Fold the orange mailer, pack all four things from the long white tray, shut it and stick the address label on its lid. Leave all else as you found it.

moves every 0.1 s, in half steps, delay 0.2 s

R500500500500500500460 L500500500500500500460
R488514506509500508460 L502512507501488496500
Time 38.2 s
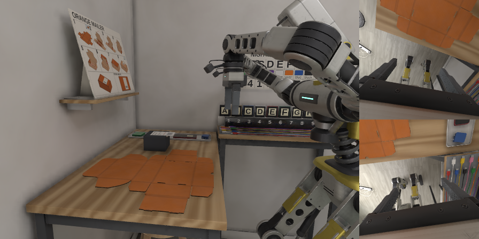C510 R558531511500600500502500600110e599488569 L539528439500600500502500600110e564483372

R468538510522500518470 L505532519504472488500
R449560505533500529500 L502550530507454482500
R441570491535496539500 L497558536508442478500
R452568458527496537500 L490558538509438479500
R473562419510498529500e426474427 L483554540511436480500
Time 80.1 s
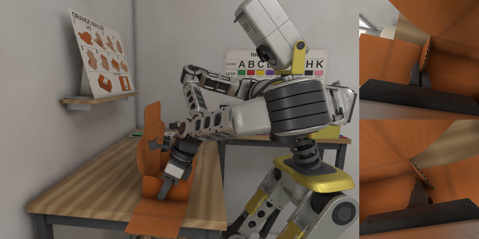C510 R488585452449585511516497599000e507497504 L482586399460592506514500599003e541512339

hold
hold
R499522502
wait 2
R506498499499500492500
R511472499495500483500
R515440497492500475500
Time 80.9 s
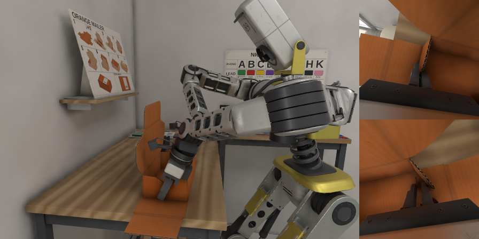C510 R488585452450586510516497599014e507497505 L482586399460592506514500599003e541512339

R518420497490500468497
R512418504490500461500
R507424513488500457496
R504444529485500465500
R503466541485498475500
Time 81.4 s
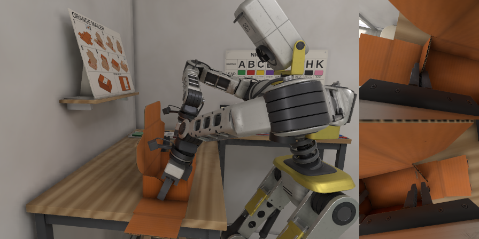C510 R492568452476597503516500599006e511491516 L482586399460592506514500599003e541512339

R500486531490498487500
hold
hold
hold
R499504504500520500504e504490501
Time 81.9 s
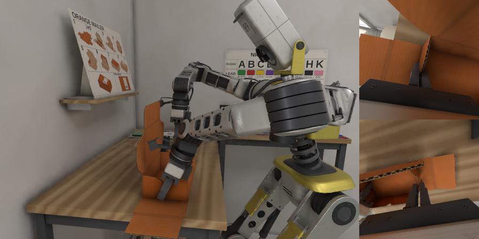C510 R493562458492599494515507599006e514492530 L482586399460592506514500599003e541512339

R502504507497540500510
R505506509497554500500
R506506515499562502506
R506506515497566503500
R506506512496566502506
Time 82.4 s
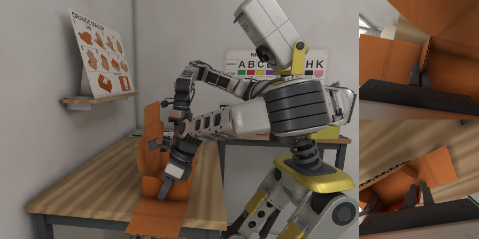C510 R493563460490599496544508589022e515490530 L482586399460592506514500599003e541512339

R506508512496566502500e506486499
R506508512497564500506e505486497
R504508511497564500500e504488495
R502514510496566502500
R501538508496564502500
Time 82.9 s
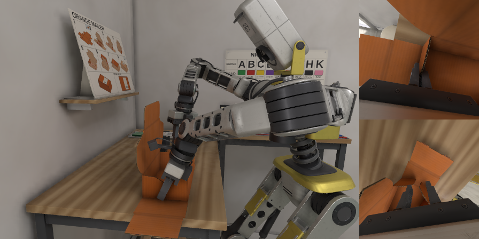C510 R495564464487599500587512548034e517488531 L482586399460592506514500599003e541512339

R499564507494560501500
R496586502494556501500
R492588488493550502500
R491562467494532501500
R490528446497512500500
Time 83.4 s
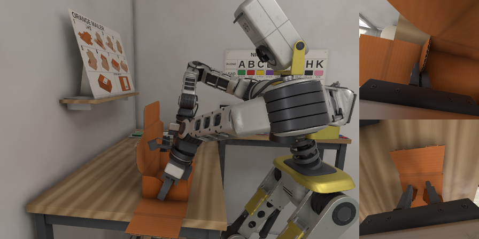C510 R495579465487599503599514495034e514491528 L482586399460592506514500599003e541512339

R490506436
R490502436e487504440
R490500443e490504446
R492500455e494504459
R498500490
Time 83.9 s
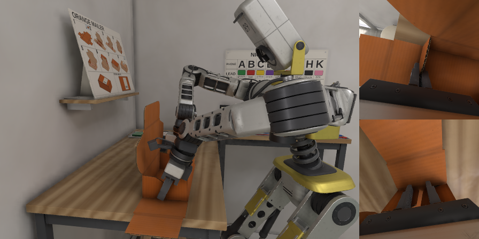C510 R492585451486599502598514485034e508497514 L482586399460592506514500599003e541512339

R504498524
R507494549
R509488559500498500488
R514470565500484500500
R520452568499468502486
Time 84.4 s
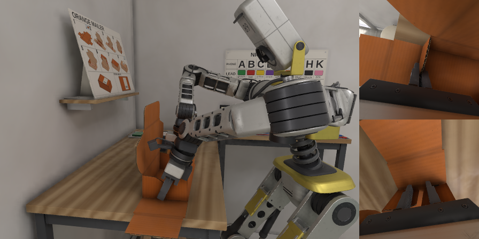C510 R493584454486599502598514485034e509496515 L482586399460592506514500599003e541512339

R518452561497456500500
R514462550494448501494e543484581
R507470542494442501500e540494571
R505474538496440502497
R505476538494438501500
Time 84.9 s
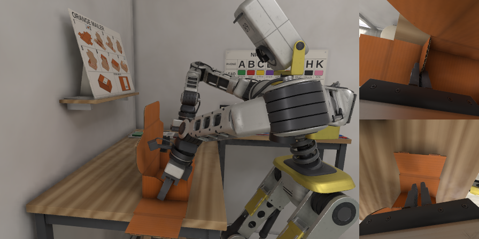C510 R497573470485599493597516520010e518491536 L482586399460592506514500599003e541512339

R505476538494440501495
R504478534494446501500
R503482525496456502500
R501490514497474500500
R499498504500490500500
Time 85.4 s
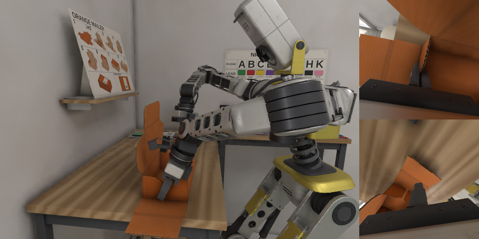C510 R499567479491598482574519565000e529495553 L482586399460592506514500599003e541512339

hold
R500502500
R500502503500498500500
R501512521494490501500
R501524540489482501500
